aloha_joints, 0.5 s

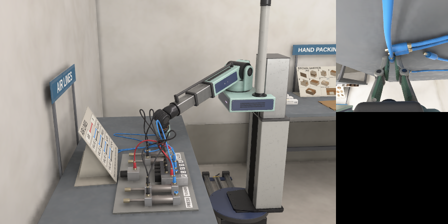R joints -39 75 115 115 -22 -102 -40, 546 294 844, -10 -56 -83, 98 -18 0, 11. Torso joints 717. Base. Camera 632 2211 1591, -5 -96 -28, -100 6 -1
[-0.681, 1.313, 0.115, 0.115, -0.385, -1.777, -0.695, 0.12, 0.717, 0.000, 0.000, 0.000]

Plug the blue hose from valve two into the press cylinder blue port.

[-0.711, 1.425, 0.082, 0.082, -0.257, -1.762, -0.655, 0.00, 0.717, 0.000, 0.000, 0.000]
